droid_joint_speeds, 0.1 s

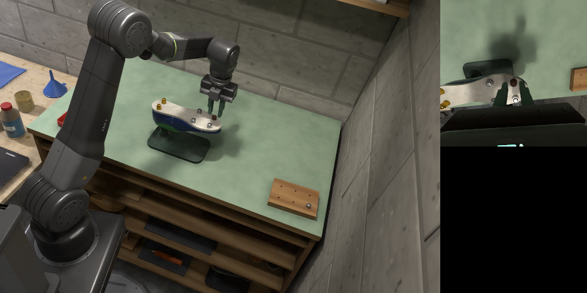R joints 29 40 68 0 71 165, 522 -333 189, 0 0 -100, -25 -97 0, 24. Torso joints 455. Base. Camera -413 -366 962, 71 0 -71, 12 -98 13

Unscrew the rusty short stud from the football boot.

[-0.01, 0.05, 0.05, 0.00, -0.10, 0.01, 0.78, 0.000, 0.000, 0.000, 0.00]
